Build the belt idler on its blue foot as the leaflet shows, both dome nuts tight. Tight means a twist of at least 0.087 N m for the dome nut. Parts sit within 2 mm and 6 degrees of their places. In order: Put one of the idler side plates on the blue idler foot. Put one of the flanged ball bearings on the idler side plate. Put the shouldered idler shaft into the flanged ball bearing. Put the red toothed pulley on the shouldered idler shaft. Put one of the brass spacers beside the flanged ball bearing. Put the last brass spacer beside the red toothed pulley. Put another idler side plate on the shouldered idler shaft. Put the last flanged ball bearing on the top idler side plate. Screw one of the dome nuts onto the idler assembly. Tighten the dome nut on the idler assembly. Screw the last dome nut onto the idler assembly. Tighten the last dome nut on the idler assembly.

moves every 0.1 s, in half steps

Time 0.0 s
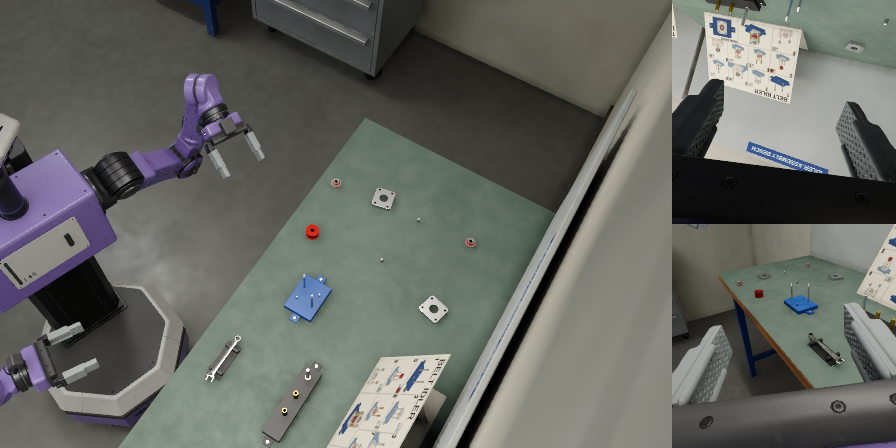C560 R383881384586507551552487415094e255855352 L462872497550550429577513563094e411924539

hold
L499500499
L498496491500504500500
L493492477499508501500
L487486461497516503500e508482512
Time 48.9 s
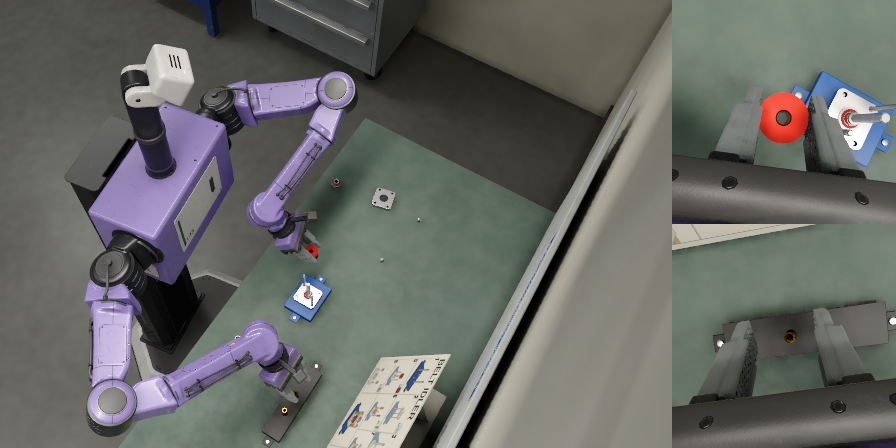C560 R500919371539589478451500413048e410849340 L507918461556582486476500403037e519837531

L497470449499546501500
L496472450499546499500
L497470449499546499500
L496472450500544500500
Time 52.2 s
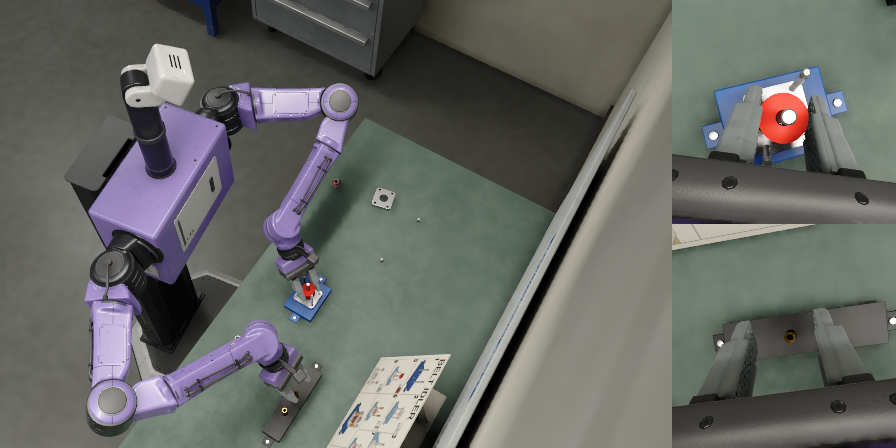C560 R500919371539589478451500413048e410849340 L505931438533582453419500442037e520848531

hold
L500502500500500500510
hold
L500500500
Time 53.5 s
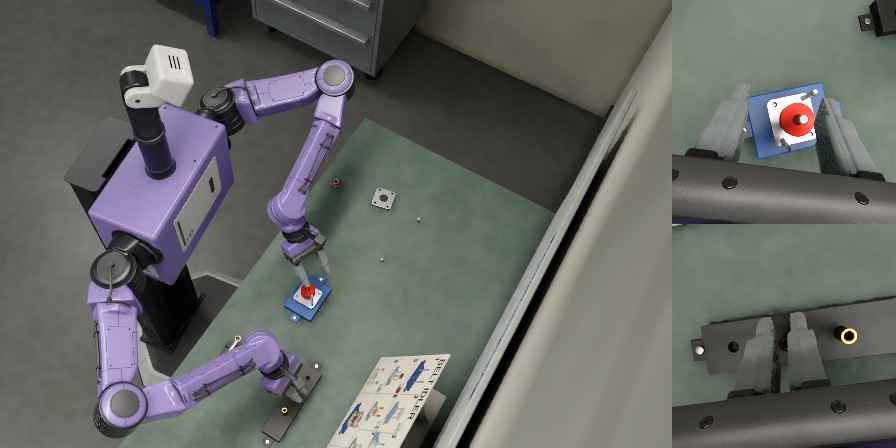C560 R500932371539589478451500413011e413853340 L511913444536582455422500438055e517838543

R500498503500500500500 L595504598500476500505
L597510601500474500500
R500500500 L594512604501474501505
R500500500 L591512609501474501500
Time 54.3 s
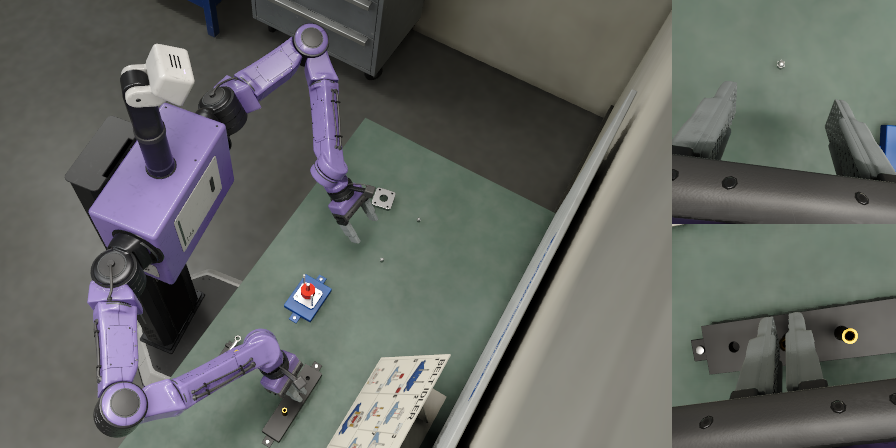C560 R500932371539589478451500413011e413853340 L543917482547582468444500417075e499845578

L559512627500474500506
L556512630501474499500
L553514629501474499504
L549520628501474499500
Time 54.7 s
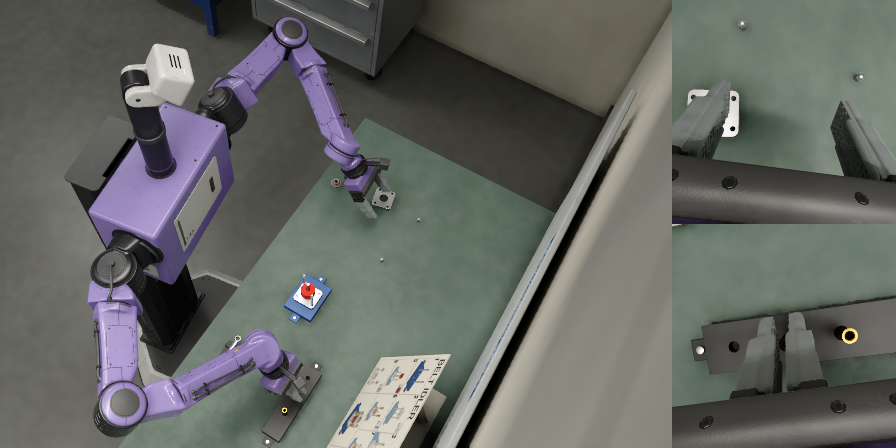C560 R500932371539589477451500413011e413853340 L553919505552582475458500409085e484852589

L542536607500478500500
L528556574500484500500
L515558538
L505538514
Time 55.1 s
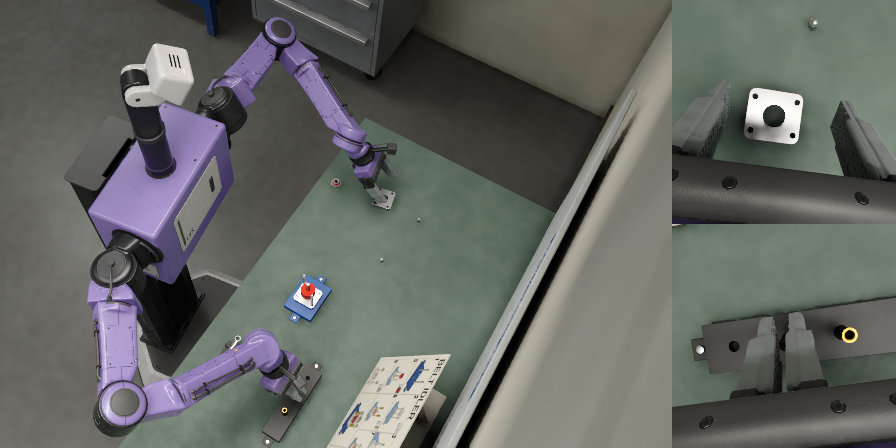C560 R500932371539589477451500413011e413853340 L559927520554582481468499405085e478856592

hold
hold
hold
hold
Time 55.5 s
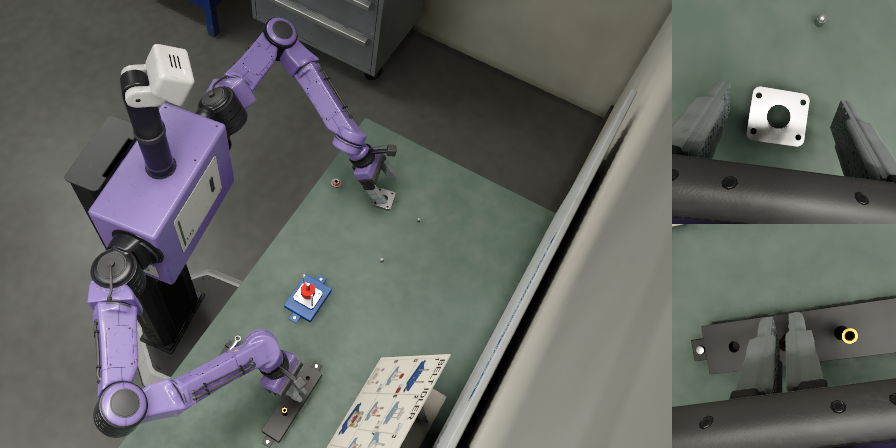C560 R500932371539589478451500413011e413853340 L559929520554582481468500405085e478856592

R500474500
R501450507500502500500
R505432533500504500500
R507434566500508500500
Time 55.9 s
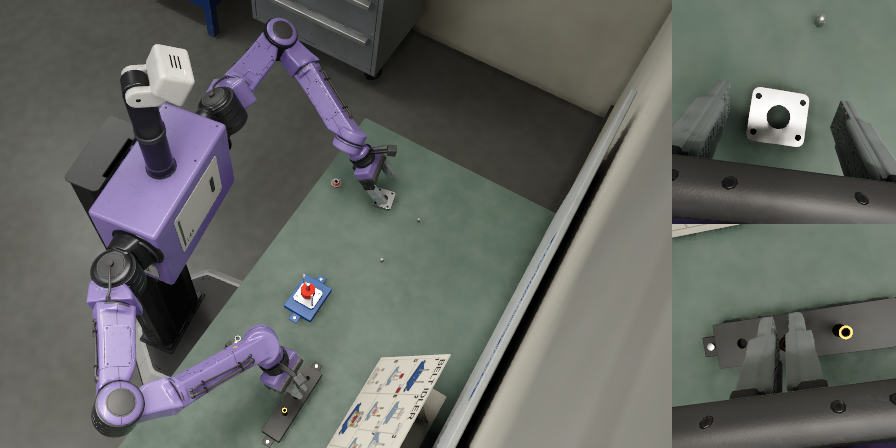C560 R500926373539589477450500414011e413850340 L559929520554582481468500405085e478856592

R513444593500512500500
R514456610500514500500e593478527
R517462616500514500500e605482538
R515464617500514500500
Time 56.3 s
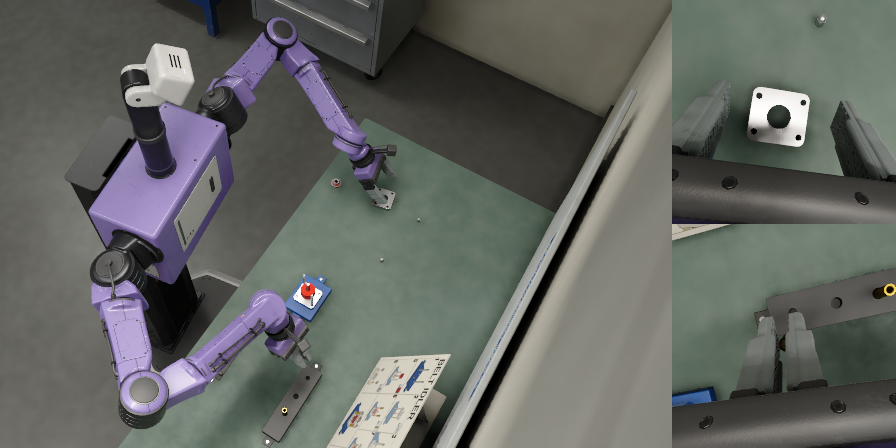C560 R503917390538589474443500418011e428846344 L559929520554582481468500405085e479856592

R514464616500514500500
R513466617500514500500
R514464616500514500500
R515464617500514500500
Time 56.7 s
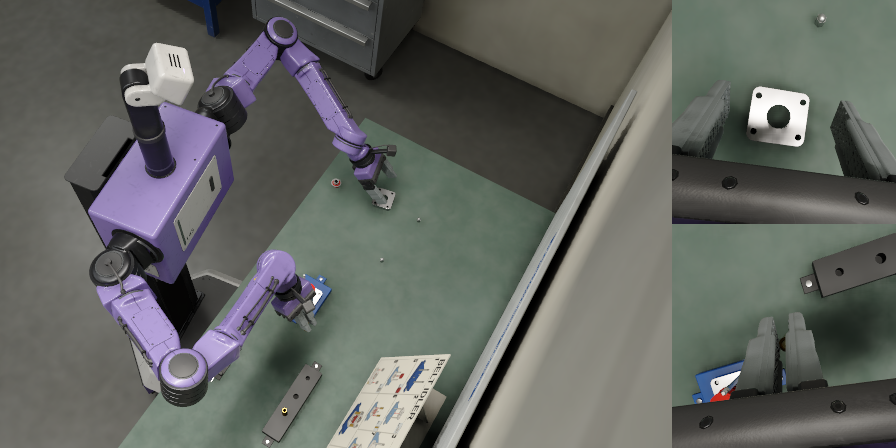C560 R505910411535589471436500423011e447842356 L559929520554582481468500405085e479855592

R514468613501514501500
R512476607500512500500
R508502576
R505526541500504500500
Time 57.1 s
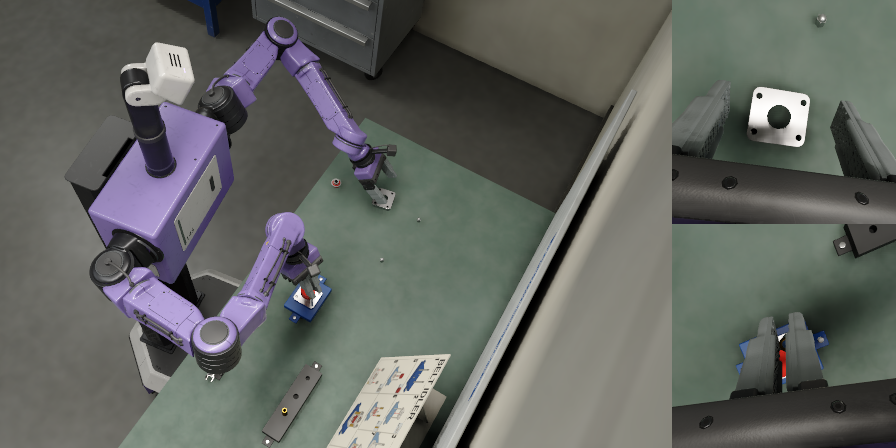C560 R508906430533589468430499428011e460839371 L559929520554582481468500405085e479855592

R502530511
R500518500
hold
hold
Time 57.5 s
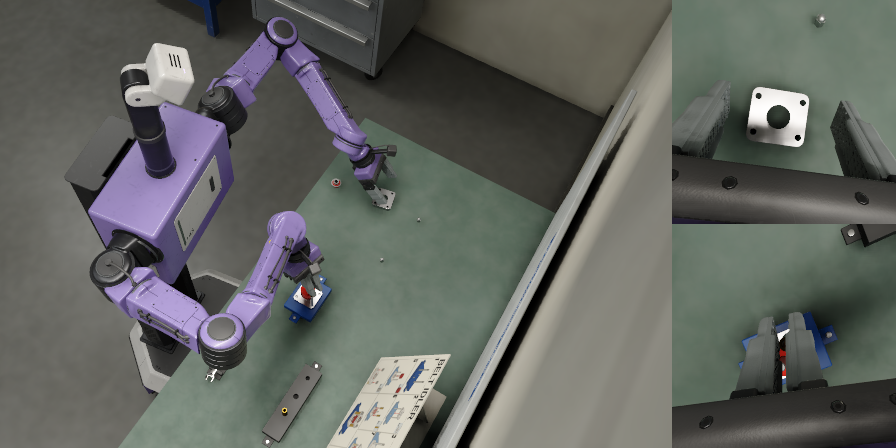C560 R508910431532589468430500429011e462842373 L559929520554582481468500405085e479855592

hold
R500504500
R500508500
R500512500
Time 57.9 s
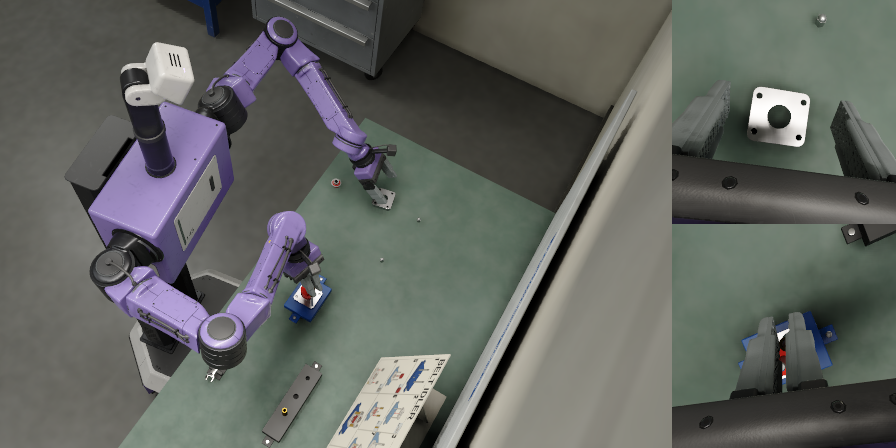C560 R508911431532589468430499429011e462842373 L559929520554582481468500405085e479855592

R500512500
hold
R500504500
hold
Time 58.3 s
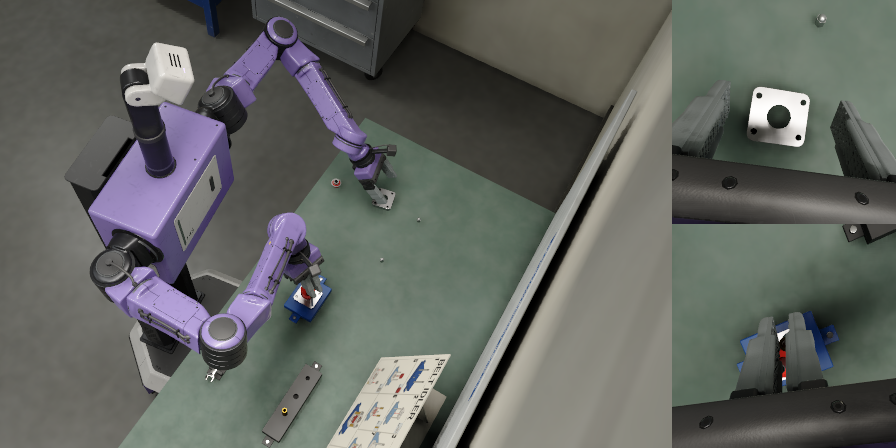C560 R508912431532589468430499429011e462843373 L559929520554582481468500405085e479855592

hold
R500524500
R500550500
R500568500
R500566500
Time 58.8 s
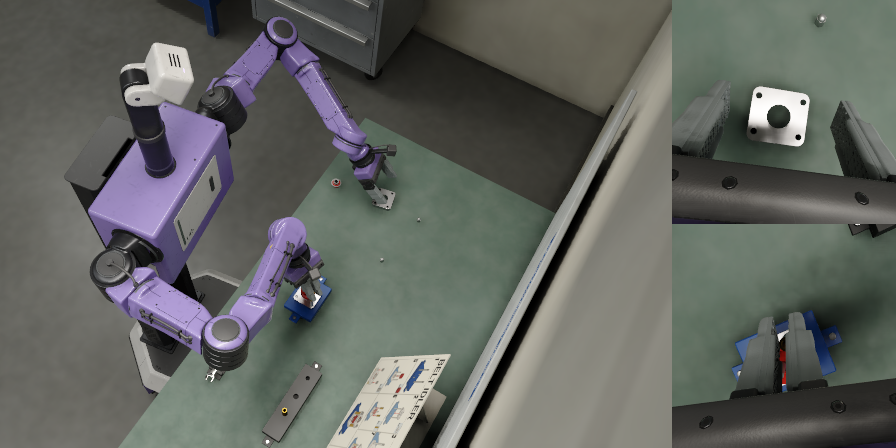C560 R508919431532589468430499429011e463847373 L559929520554582481468500405085e479855592

R499552501
R499538501501500499500
hold
R500508500 L500500500
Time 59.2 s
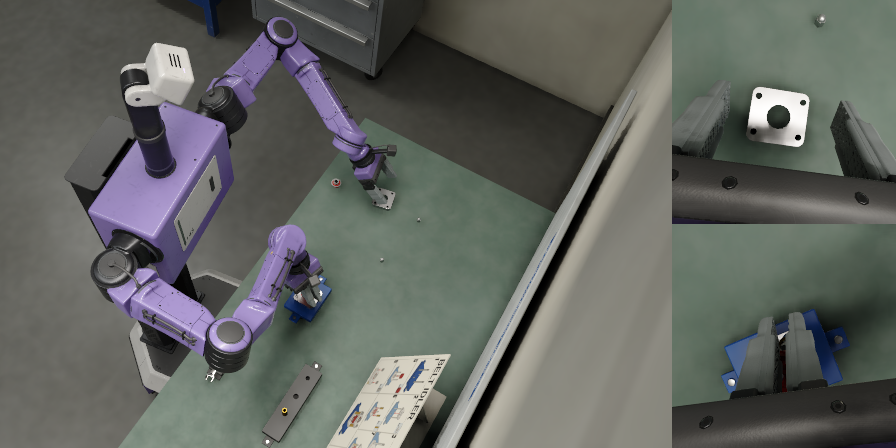C560 R508927431532589468430500429011e464851374 L559929520554582481468500405085e479855592

hold
hold
R500502500500500500510
R500502500500500500506
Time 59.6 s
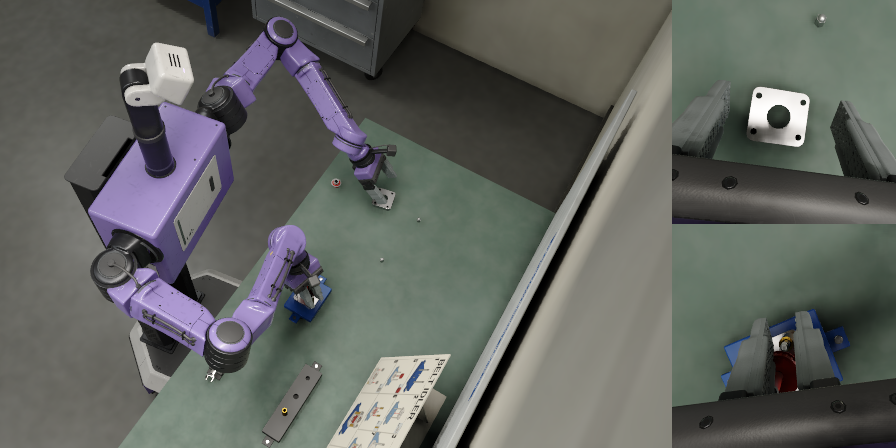C560 R508927431532589468430500429021e464852374 L559929520554582481468500405085e479855592

hold
hold
R500486500
R500462500
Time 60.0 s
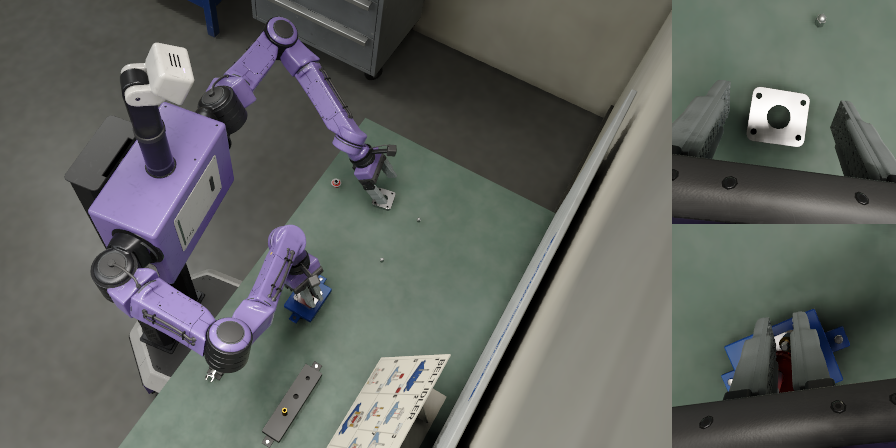C560 R508926431532589468430500429017e464851374 L559929520554582481468500405085e479855592

R499438496500498500500
R497422487500496500500
R491432460500490500506
R486460424500482500500
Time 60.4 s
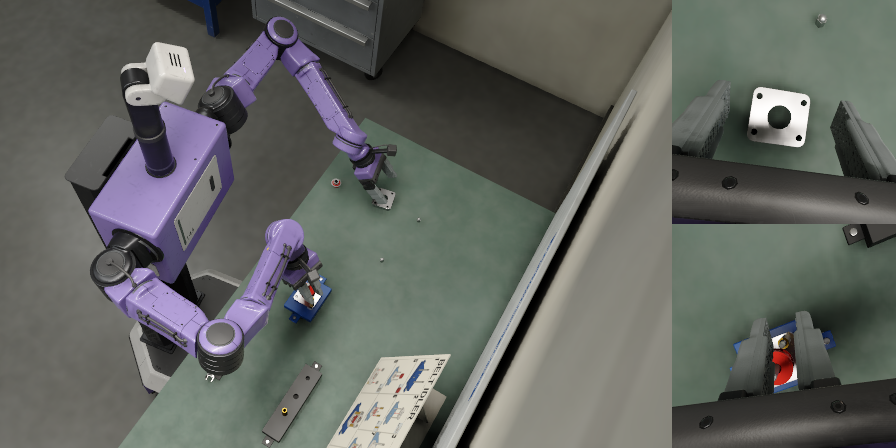C560 R507914428534589469433500426023e461844370 L559929520554582481468499405085e479855592

R481488394500476500507
R478502378500472500500
R476504377500470500505
R476504380499470501500
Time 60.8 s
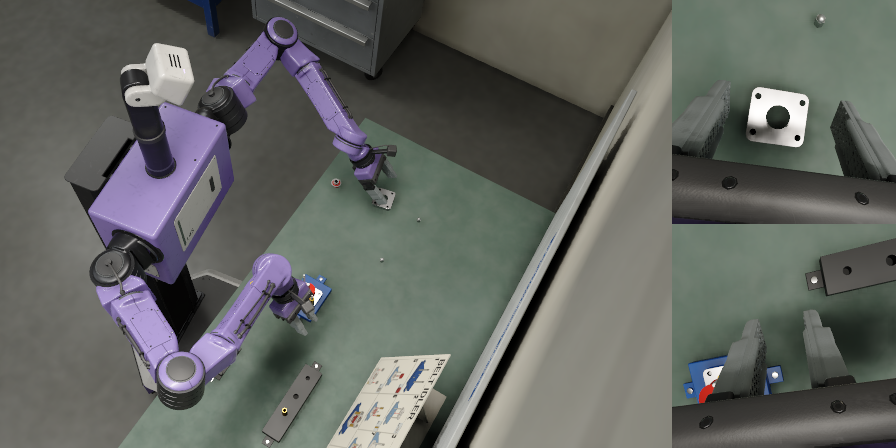C560 R503914407539589476447501415033e443843353 L559929520554582481468500405085e479855592

R476506382499470501505
R476504382499472501500
R475506381500472500505e355524454
R476504380500472500500
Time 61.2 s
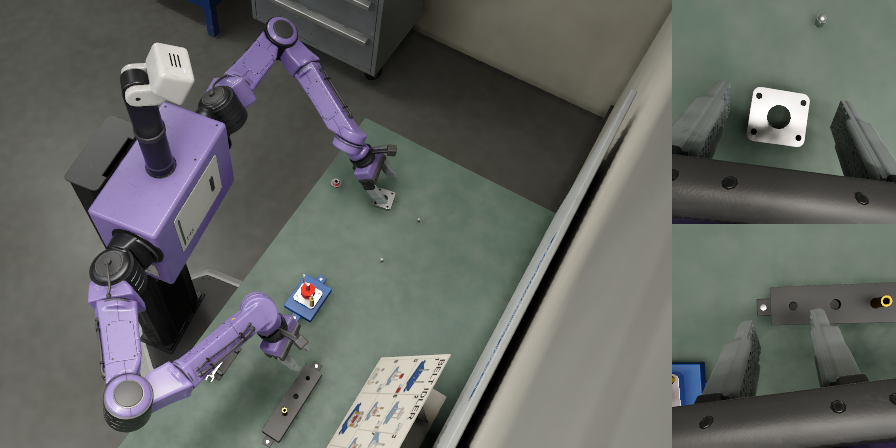C560 R499915386542589483463500407043e418845342 L559929520554582481468499405085e479856592

R476506380500470500505
R476504380500470500500
R478512394500474500500
R484524418500480500500
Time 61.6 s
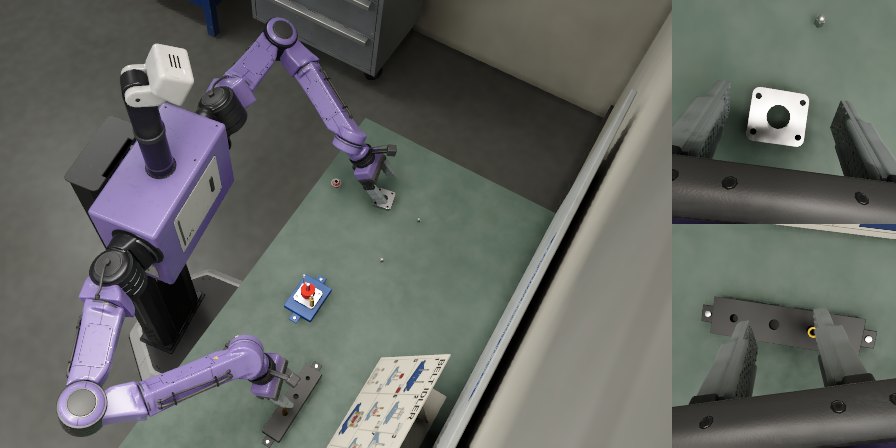C560 R495916366544589491479500402048e396850340 L559929520554582481468499405085e479856592

R490528450
R496522477
R499508493
hold
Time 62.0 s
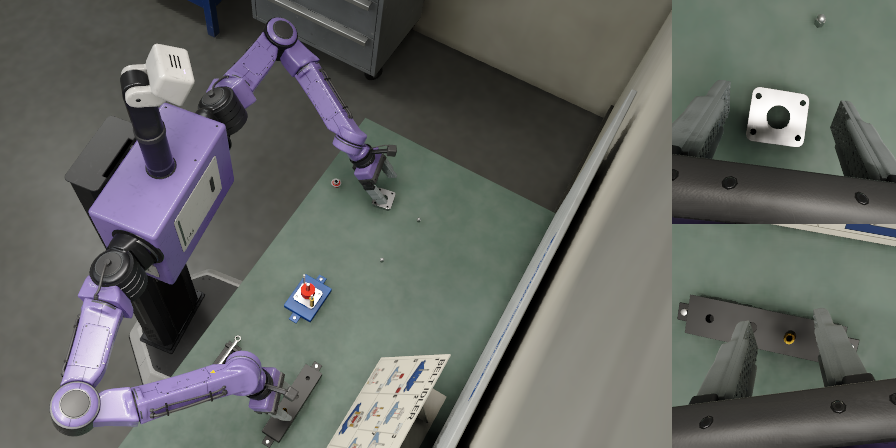C560 R494919361545589492483500402048e392851340 L559929520554582481468500405085e479856592

hold
hold
R499528501500498500479
R499556501500498500478
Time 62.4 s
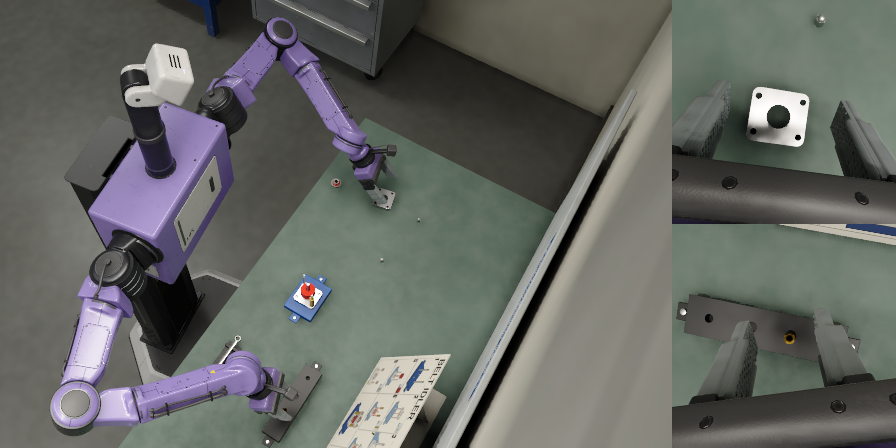C560 R494922361545589492483500401034e392851340 L559929520554582481468500405085e479856592

R499572501
R499564501
R499540501
hold
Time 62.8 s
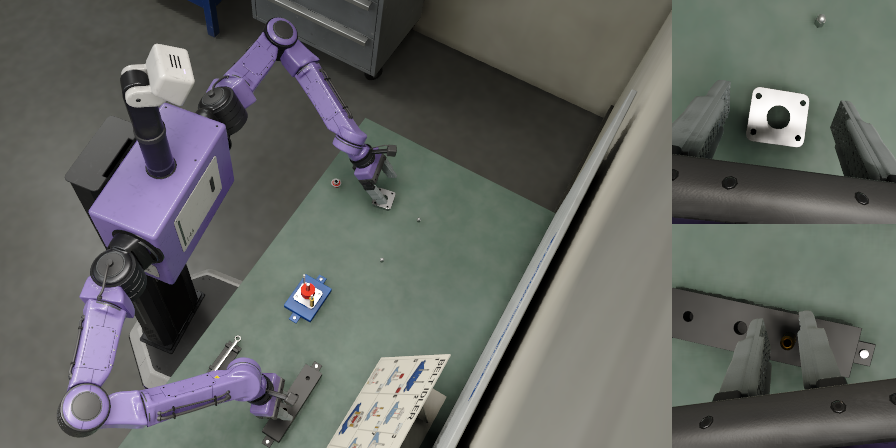C560 R494932361545589493483500401026e395853340 L559929520554582481468500405085e479856592

hold
hold
R500500500500500500474
hold
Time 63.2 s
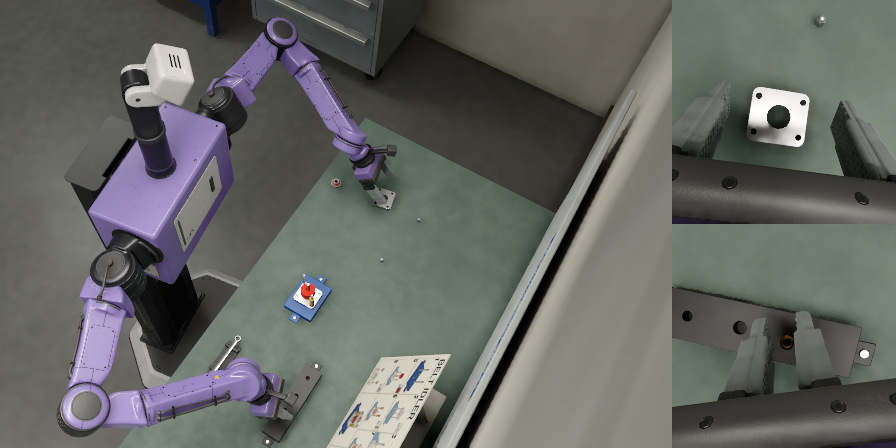C560 R494932362545589493483500401011e395853340 L559929520554582481468500405085e479856592

hold
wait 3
R500474500
R500448506500498500500
R504434529500486500500
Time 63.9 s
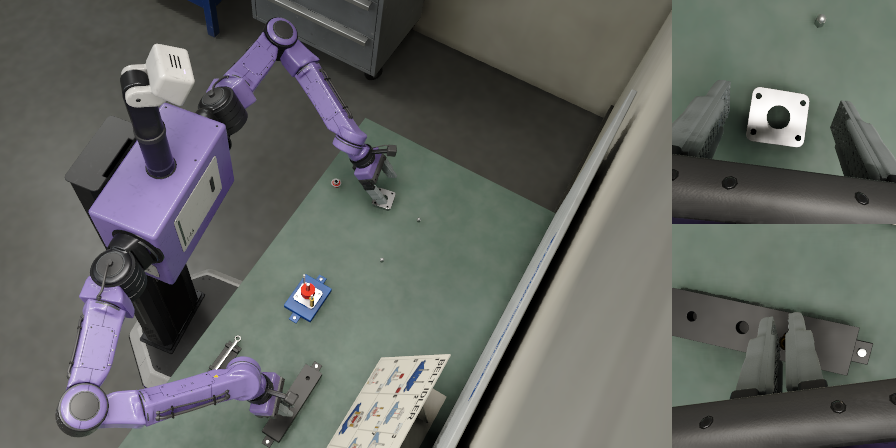C560 R494928362545589493484500401011e394852340 L559929520554582481468500405085e479856592

R506444556500472500500
R508460576500460500500
R510474584500456500500
R510480584500454500500
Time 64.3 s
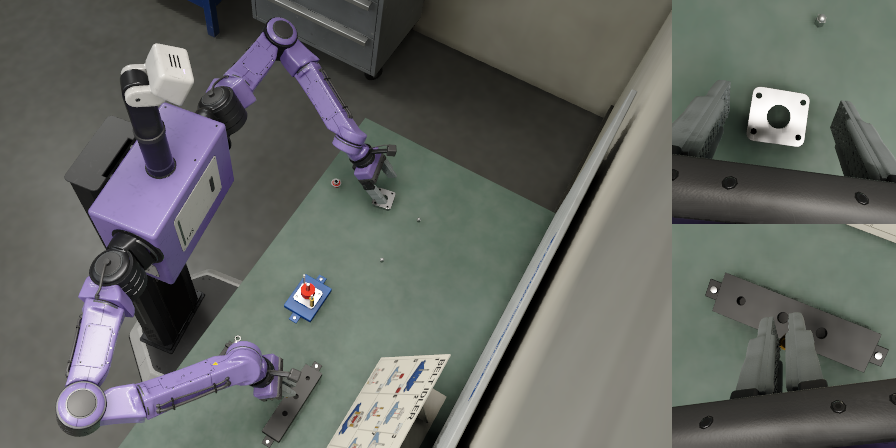C560 R495920373545589502504500400011e396850340 L559929520554582481468500405085e479856592

R509482586500454500500
R508482584501456499500e533498498
R506482585501456499500e538496501
R505484584500456500500
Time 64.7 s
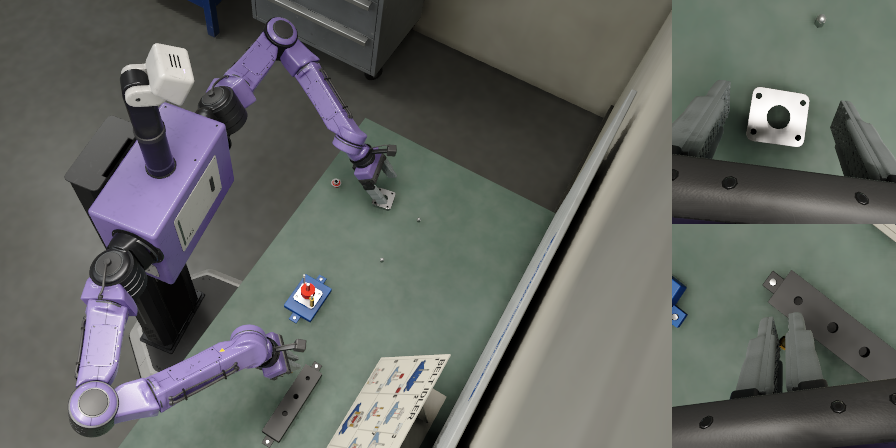C560 R497917388543589514531500405011e402849339 L559929520554582481468500405085e479856592

R506482583500454500500
R508482584500456500500
R508482584503456500500
R505482584501456501500
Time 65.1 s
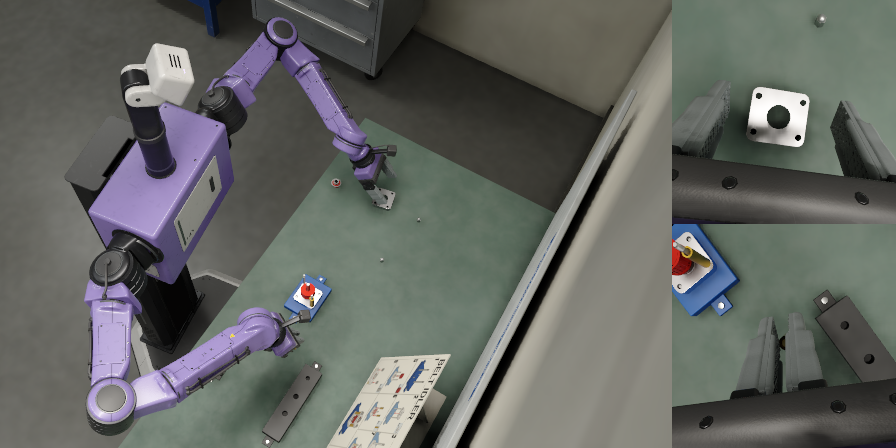C560 R498914403538589525556499417011e412846340 L559929520554582481468500405085e479856592

R503482582500454500500
R503482582500454500500
R506482583501456499500
R506482583503456500500
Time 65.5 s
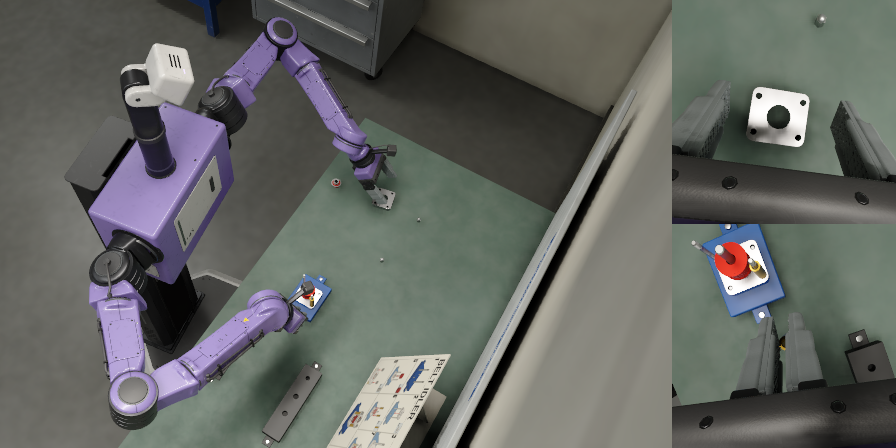C560 R499911418529589534576500435011e423844343 L559929520554582481468500405085e479856592

R505482581501456499500
R503482582500456500500
R503482582500456500500
R503482582500456500500
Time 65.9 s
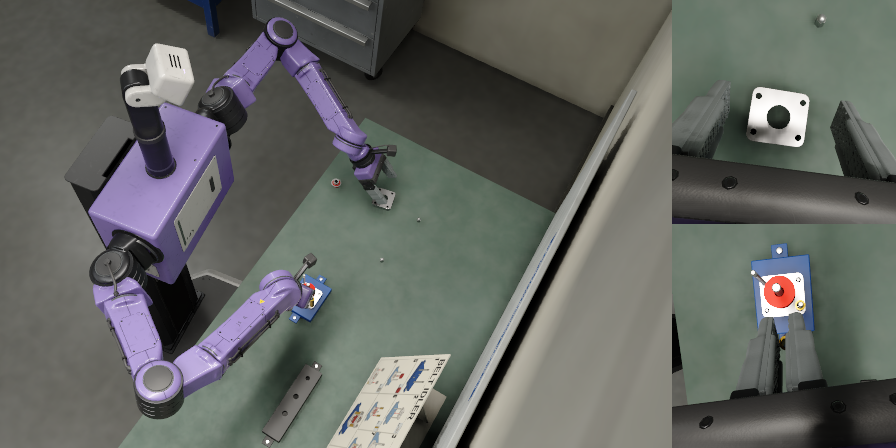C560 R500908432519589541591500458011e435841348 L559929520554582481468500405085e479856592

R504484580501456499500
R502486578501456499500
R503492572503458500500
R502512554500470500500
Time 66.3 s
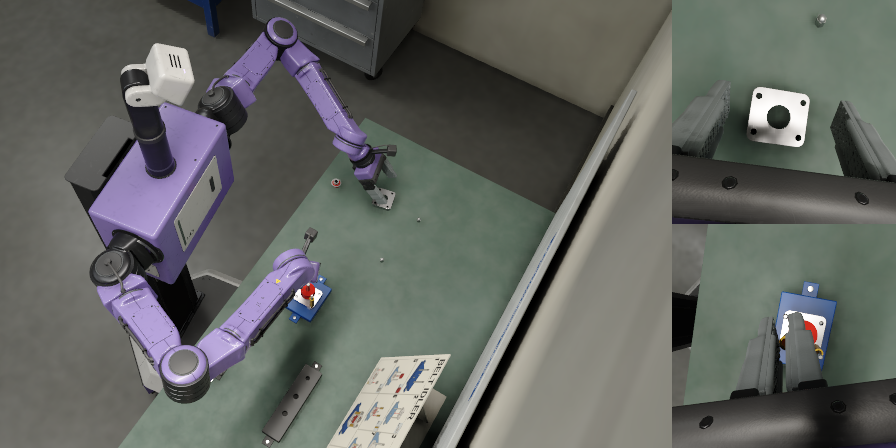C560 R500905446507589545599500485011e447841356 L559929520554582481468500405085e479856592

R502532533500482500500
R501532513
hold
hold
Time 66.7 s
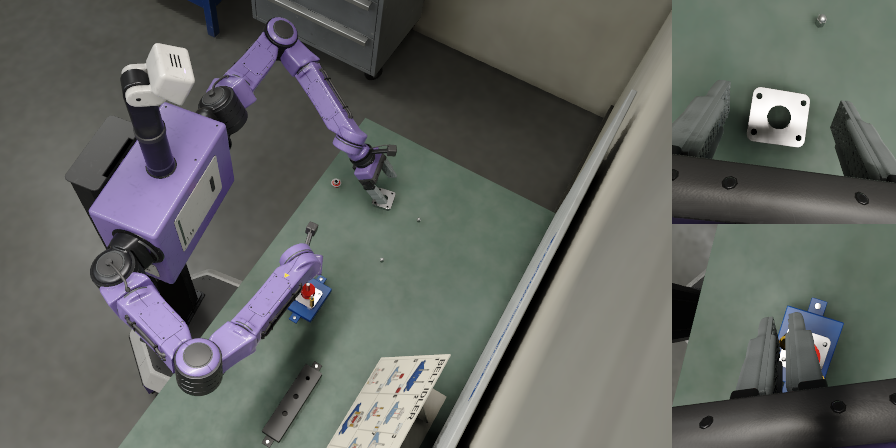C560 R501910451504589545600500493011e451843359 L559929520554582481468500405085e479856592

hold
hold
R499504501
R499510499
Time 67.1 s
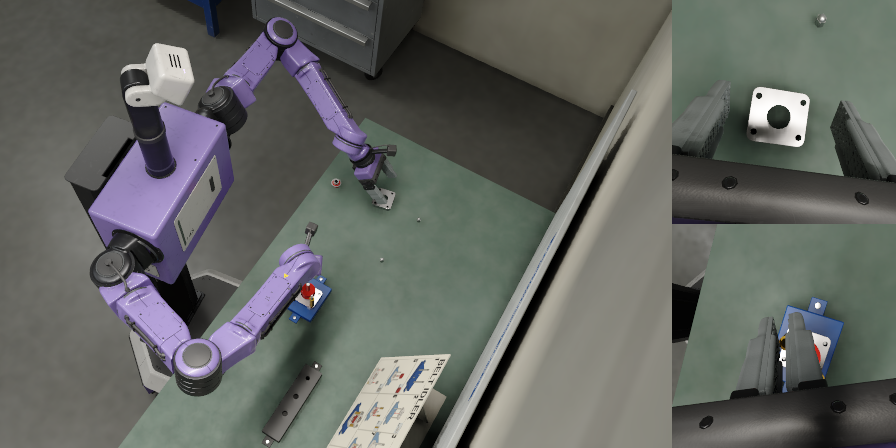C560 R501910451504589545600500492011e451843359 L559929520554582481468500405085e479856592

R499514499
R499512499
R500508500
hold
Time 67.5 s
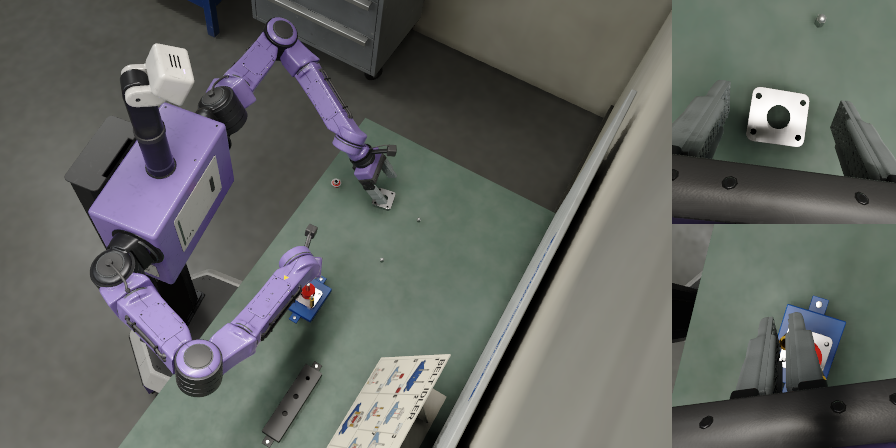C560 R501912450504589545600500492011e451844359 L559929520554582481468500405085e479856592

hold
hold
R499524499
R499548499
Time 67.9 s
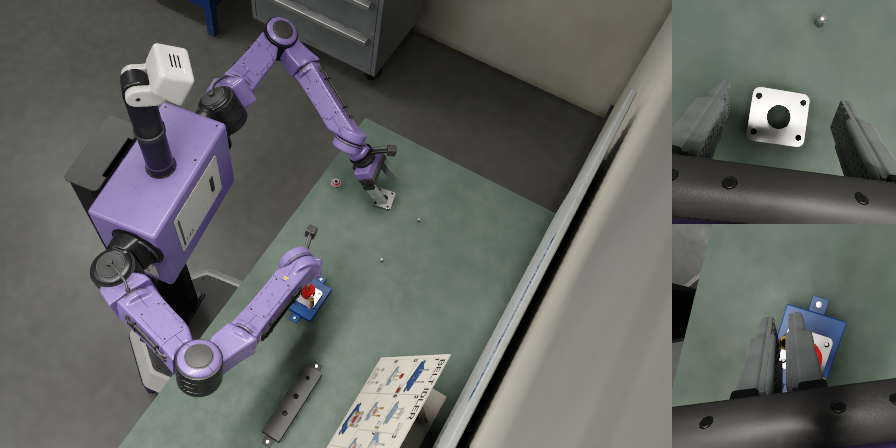C560 R501914450504589545600500492011e451844359 L559929520554582481468500405085e479856592

R500566500
R500564500
R500552500
R499538499
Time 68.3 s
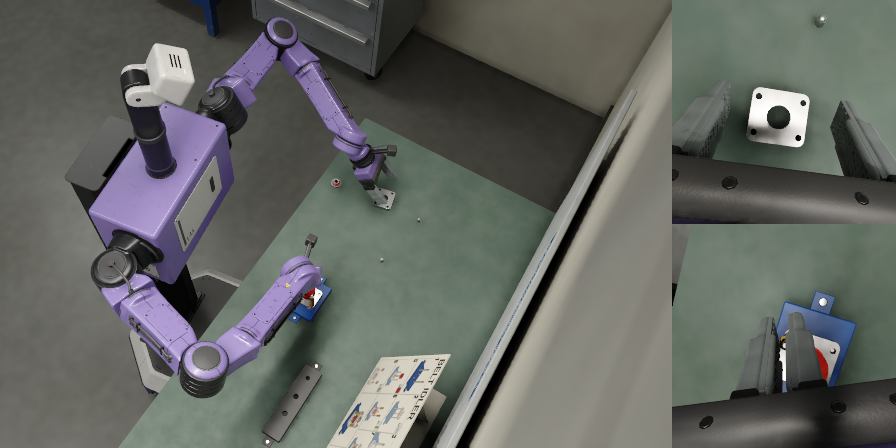C560 R501925450503589545600500492011e453850360 L559929520554582481468500405085e479856592

hold
hold
R499502501
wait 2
R499502501500500500510
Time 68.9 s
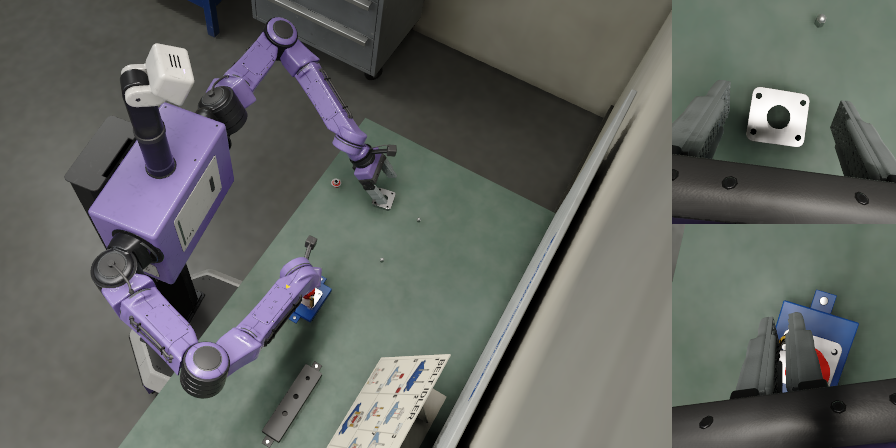C560 R501926450504589545600500492011e453851360 L559929520554582481468500405085e479856592

R499502501500500500506
hold
hold
R501494499 L500504500500500500494
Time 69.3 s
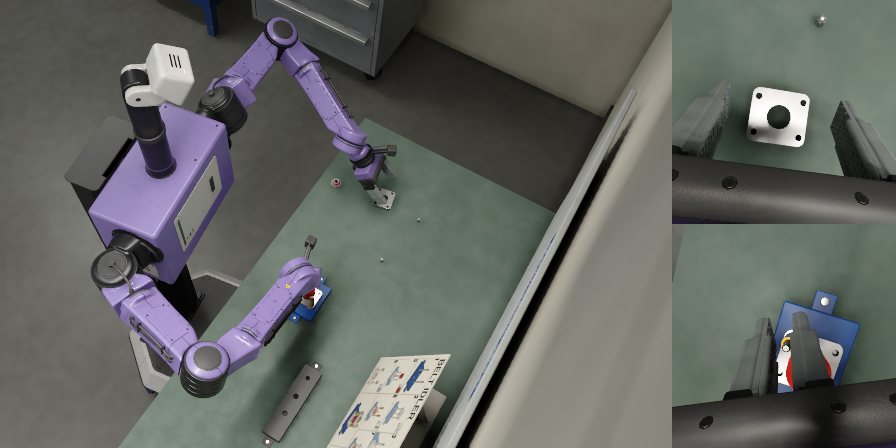C560 R501927451504589545600500492017e453851361 L559929520554582481468500405085e479856592

R501472499 L501528499
R500446497500502500500 L500554497
R499426487500508500500 L500568497
R497426473501518501504 L499562499
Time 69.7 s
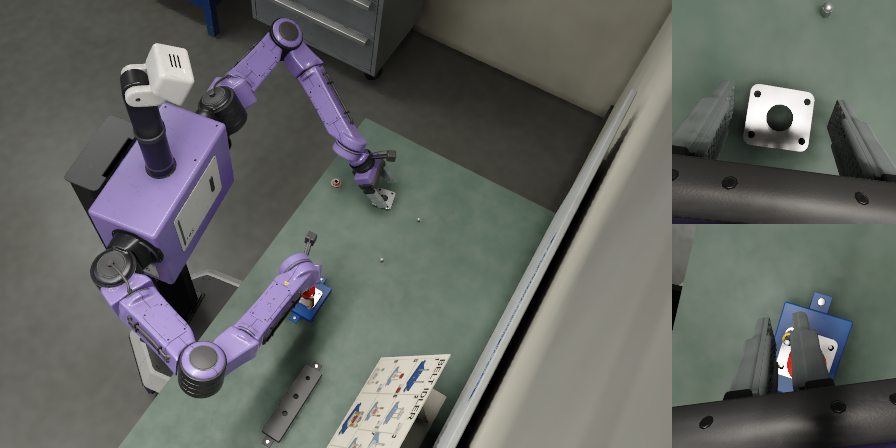C560 R501919450505589545600499491017e451847359 L559936520554582481468500405079e483854590

R499448453501530499500 L499540499
R498474438503538497500 L497518500500498500460
R497494428503544497500 L499502499500498500460
R498498425501546499504e432506456 L499498499500500500460
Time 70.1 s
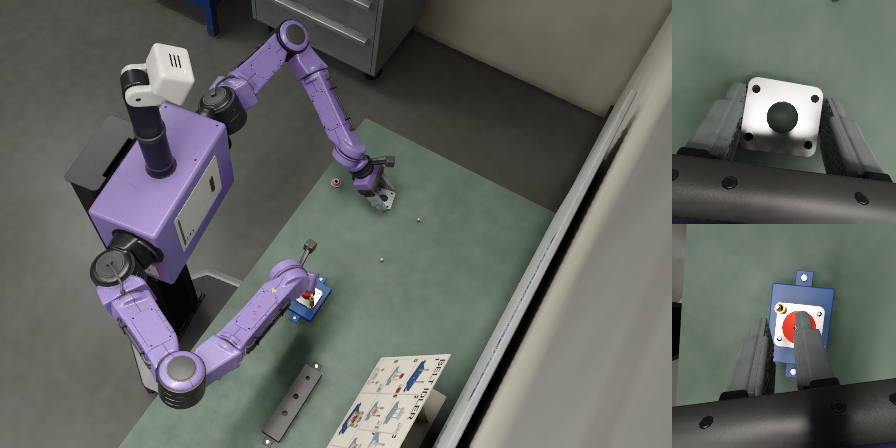C560 R500913440515588544595499470021e442844352 L559941520554582481468499405061e486854588

R498500425501548499500e434506462 L500498500500500500490
R498500425501548499500 L500500500500500500490e497500500
R498498425501548499500 L500500500500500500490e501498499
R498500425501546499504
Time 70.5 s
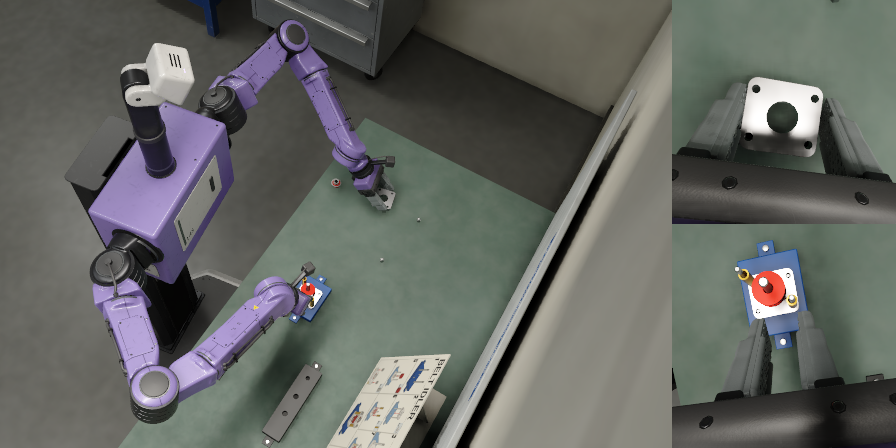C560 R500913427528588539582499443025e429845345 L559941520554582481468500405061e486854588

R499498423500546497500
R499500423501546499500
R496500423501546499500
R496500423501546499504
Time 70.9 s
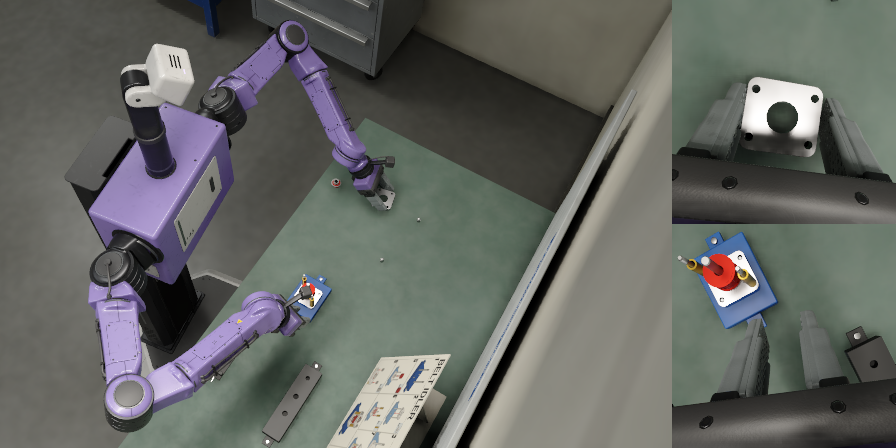C560 R500912413539587530563499423029e417846341 L559941520554582481468499405061e486854588

R495500422500548497500
R496500423500548497500
R495498422501548499500
R495498422501546499504
